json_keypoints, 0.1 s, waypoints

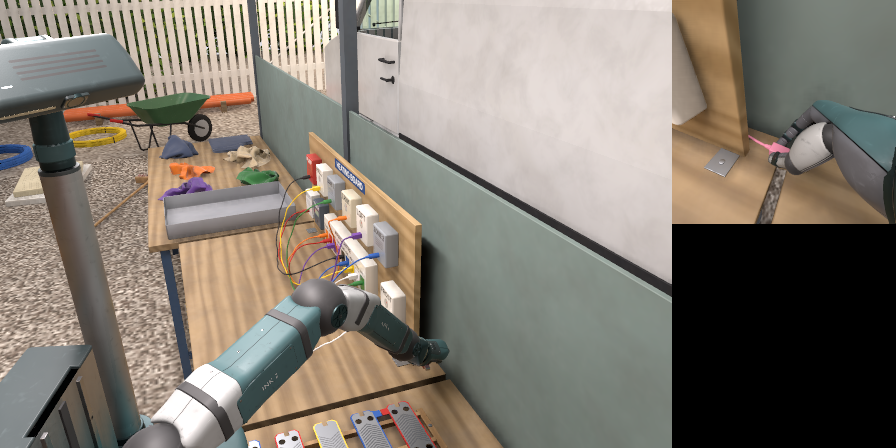R 528 605 59, -13 51 -85, 97 25 0, 4, tips 16 33 124, 16 59 125, 6 44 64. Base. Camera 305 -545 964, 1 92 -40, 100 -3 -4
{"arm": {"points": [544.1, 543.6, 160.9, 516.8, 602.0, 59.0, 539.7, 608.0, 59.0], "thumb": [16.0, 32.8, 124.1], "index": [15.7, 59.2, 125.2], "middle": [6.5, 43.8, 64.2]}, "base": [0.0, 0.0, 0.000]}

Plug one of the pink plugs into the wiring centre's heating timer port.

{"arm": {"points": [544.4, 523.1, 197.1, 528.3, 571.0, 87.8, 546.7, 578.5, 90.2], "thumb": [16.1, 41.4, 121.6], "index": [16.7, 50.7, 122.4], "middle": [6.5, 44.8, 62.6]}}
